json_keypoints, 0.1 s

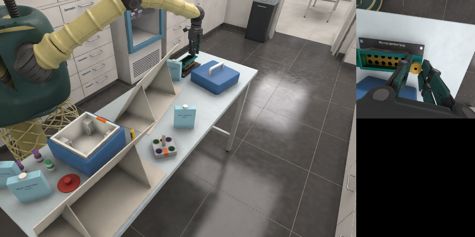R 960 -145 916, 0 0 -100, 95 31 1, 24. Base. Camera 184 -1340 1589, 37 65 -67, 88 -47 4
{"arm": {"points": [959.3, -145.6, 1035.9, 938.7, -151.9, 915.7, 980.9, -138.2, 916.0]}, "base": [0.0, 0.0, 0.000]}

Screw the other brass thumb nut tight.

{"arm": {"points": [960.2, -144.2, 1036.5, 951.0, -142.4, 916.5, 970.8, -145.3, 916.6]}, "base": [0.2, 0.0, 0.001]}
